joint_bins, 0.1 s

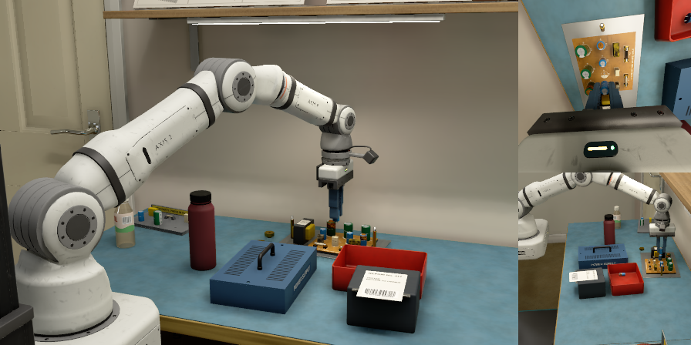R joints 21 60 54 0 67 -105, 732 -259 85, 0 0 -100, -99 10 0, 14. Torso joints 479. Base. Camera -681 -627 546, 90 36 -24, 37 -93 -2

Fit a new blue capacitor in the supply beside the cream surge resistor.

128 130 129 128 124 128 0 128 128 128 128
